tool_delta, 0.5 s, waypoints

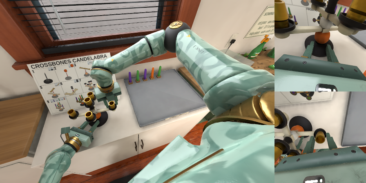R -136 441 312, -1 100 -1, 90 1 44, 39. L -244 525 251, 27 30 91, 96 0 -29, 41. Base. Head -37 48. Camera 551, 0 74 67, 100 0 0

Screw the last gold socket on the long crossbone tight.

R501500501500500500461 L492500503500497500499 B500500500 E500500
